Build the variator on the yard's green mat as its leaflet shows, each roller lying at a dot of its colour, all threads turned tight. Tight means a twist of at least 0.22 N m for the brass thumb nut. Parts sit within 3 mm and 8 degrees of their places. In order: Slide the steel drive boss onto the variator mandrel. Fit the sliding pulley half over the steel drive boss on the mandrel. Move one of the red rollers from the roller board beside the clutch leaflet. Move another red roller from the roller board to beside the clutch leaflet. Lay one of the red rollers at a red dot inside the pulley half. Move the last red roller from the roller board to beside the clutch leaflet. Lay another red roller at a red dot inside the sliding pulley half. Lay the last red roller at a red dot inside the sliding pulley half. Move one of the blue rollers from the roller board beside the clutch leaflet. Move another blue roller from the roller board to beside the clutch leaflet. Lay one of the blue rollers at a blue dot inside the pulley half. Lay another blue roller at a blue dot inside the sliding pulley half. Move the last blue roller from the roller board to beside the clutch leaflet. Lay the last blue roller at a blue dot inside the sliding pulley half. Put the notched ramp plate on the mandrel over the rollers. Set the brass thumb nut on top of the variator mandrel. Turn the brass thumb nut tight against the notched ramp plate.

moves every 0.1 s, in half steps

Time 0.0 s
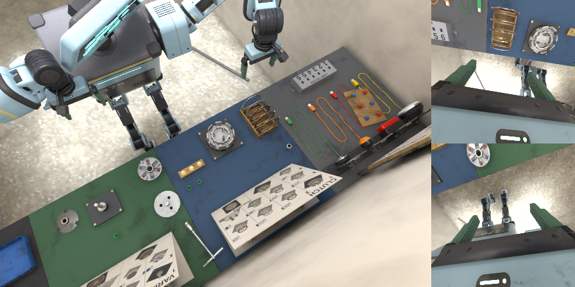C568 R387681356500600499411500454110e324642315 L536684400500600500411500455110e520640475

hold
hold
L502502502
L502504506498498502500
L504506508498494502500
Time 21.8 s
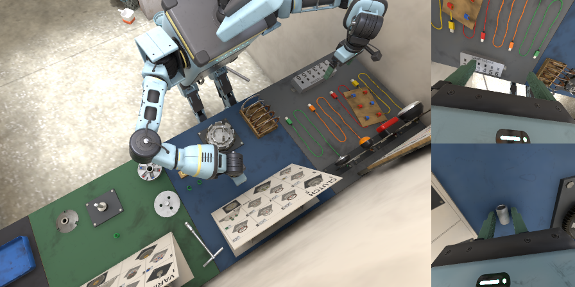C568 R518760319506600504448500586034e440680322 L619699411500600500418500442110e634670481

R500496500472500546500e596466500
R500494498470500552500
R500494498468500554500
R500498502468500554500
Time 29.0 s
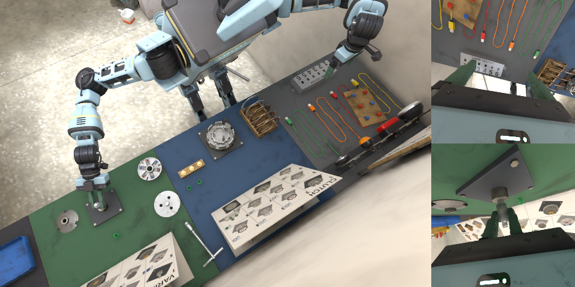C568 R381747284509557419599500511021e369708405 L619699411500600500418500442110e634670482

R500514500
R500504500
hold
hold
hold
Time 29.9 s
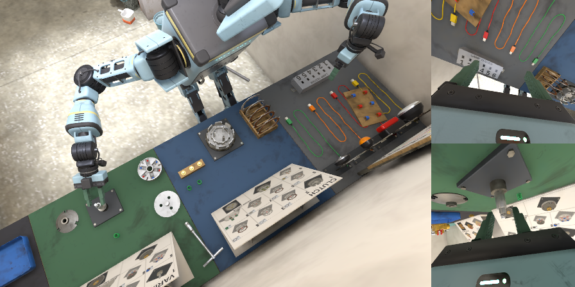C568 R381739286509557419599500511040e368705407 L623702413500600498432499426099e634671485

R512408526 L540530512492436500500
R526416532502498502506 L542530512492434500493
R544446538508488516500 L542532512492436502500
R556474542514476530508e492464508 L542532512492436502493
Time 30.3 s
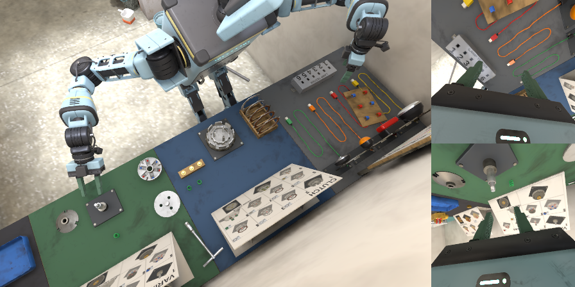C568 R386722294509560421599506515046e367699412 L632709415502600494476494403085e633674492

R550494536520468538500e492462492 L542530512492434502500
R538502530524462542509 L540528512492436504493
R534506526524458542500 L540530514490436506500
R532506526524456540508 L542532512490436506492
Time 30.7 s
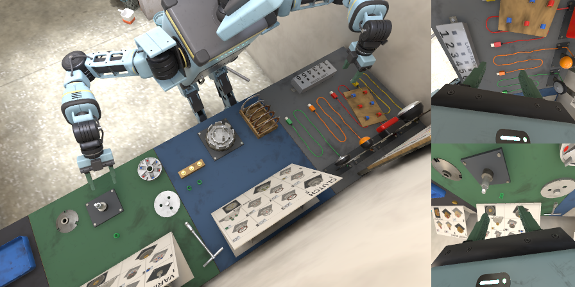C568 R396721301508575434585530544063e365689409 L642716418503599489526489404071e632677498

R534504528526454538500e496460468 L542530512492434506500
R532504528526452536508e500470462 L540530512492436506493
R532504526526450532500e500470464 L542530512490436506500
R534504528526448530508e502474460 L542530514490436508493
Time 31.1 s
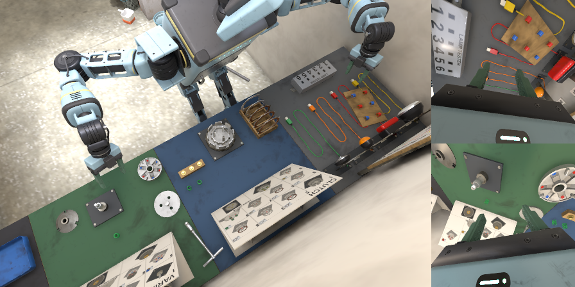C568 R403722307506588452552538576079e365681402 L651723421505599485570486430056e631679503

R534502528526448526500e504480458 L540530514490436510500
R532502528528448524508e504482458 L540530512490438510493
R532506530528446520500e506484458 L542532512490436510500
R536508530528444518508e508488454 L544532512490436510493
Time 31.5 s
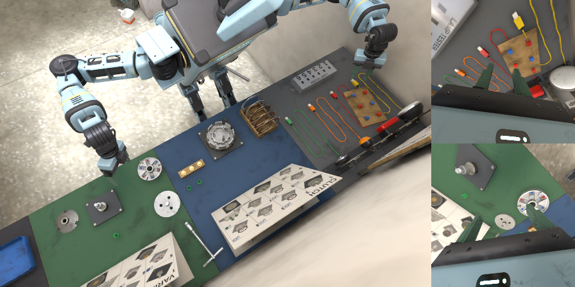C568 R410723314503596473509527596095e366677393 L660730424505598480596489473042e630681506

R538514532528444514500e508494456 L546536512490438510500
R542522536528444510507e510498456 L550542510490438512495
R548538540524448508500 L558550508490446510500
R554554542522456506500 L564560506492458508500
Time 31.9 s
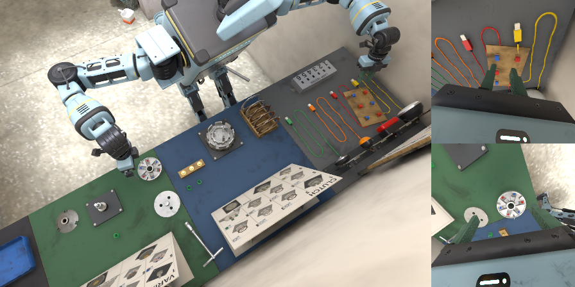C568 R419729322501600494466506594110e368676383 L672739427507597476598497519030e630682506

R550566536514474504500 L552552502496478506500
R542570530 L534536498498492502500
R530556520 L516516496
R518536514 L504504500
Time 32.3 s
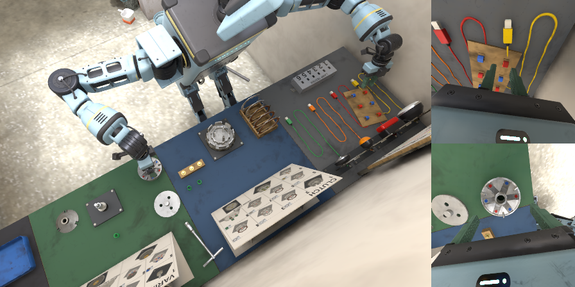C568 R429742329500600500455500589110e370675377 L680748427507597475595500530030e631685501

R508516506
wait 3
R500500500
hold
hold
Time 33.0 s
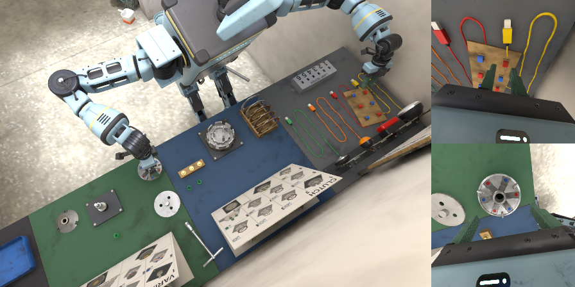C568 R430745330500600500455500589110e370675376 L680747427508596475596500529030e631685502

R486518490e498508504 L506514496
R474534482 L510526492e508502478
R478538484 L510532488
R486538490 L510528490500498500500
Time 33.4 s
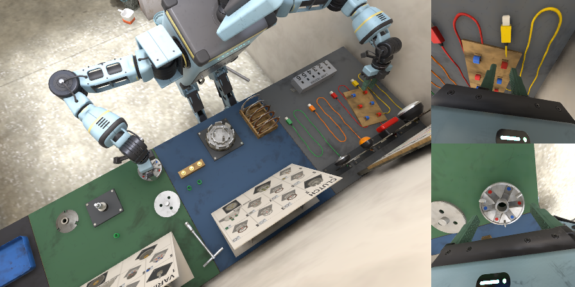C568 R426750327500600500455500589110e370676376 L682752425508596475596500529030e632685498

R494536496 L504530494
R498532498 L502520496
R500528500 L500510498
R498522502 L500502498
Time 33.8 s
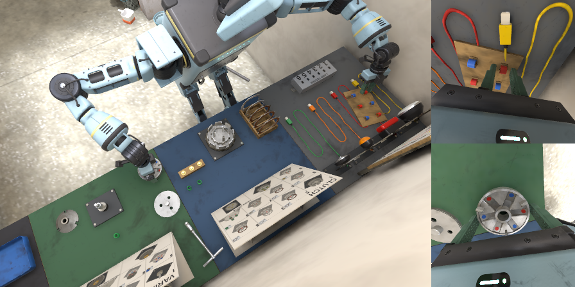C568 R425758326500600500455500589110e371676374 L683757424508597475595500530030e632687496

R500512500
R500504500 L500500500
hold
R500500500500498500460 L500500500500500500470
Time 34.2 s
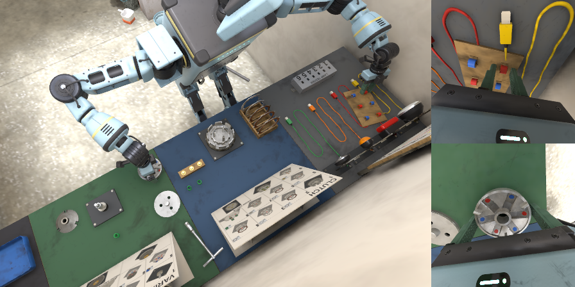C568 R425759327500600500455500589110e371676373 L683757424508597475595500530030e632687496

R500500500500498500460
R500500500500500500460
R500500500500500500490
R500500500500500500490
R500500500500500500490
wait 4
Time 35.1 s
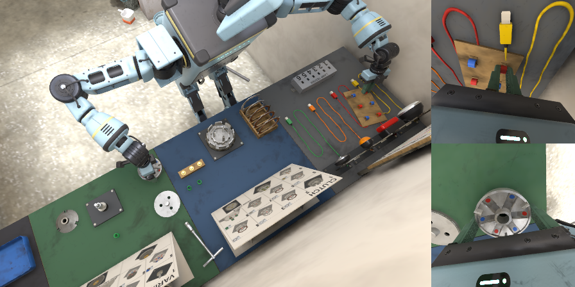C568 R425759327500600500455500589103e371676373 L683757424508597475595500530014e632687496

R500478500 L498476506
R500452500e494502516 L494450512
R498426498e492502522 L486428514502504498500
R492410496e492498524 L470418506504508498500
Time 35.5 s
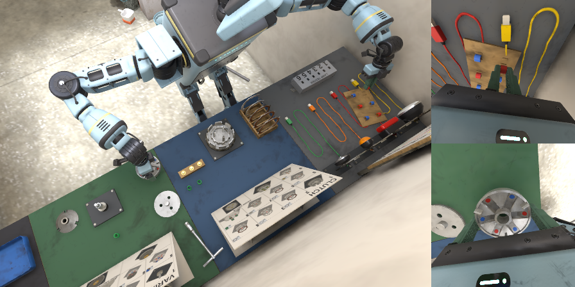C568 R425750326500600500455500589103e370676376 L681747426508597475596499529014e632684500

R482404492e492498524 L448436482504516498500
R474406486500502498500e496498518 L428462458506524496500
R462414478502506498500e496498514 L418484444508528496500
R448424472500510500500e496502512 L418496440508528496500
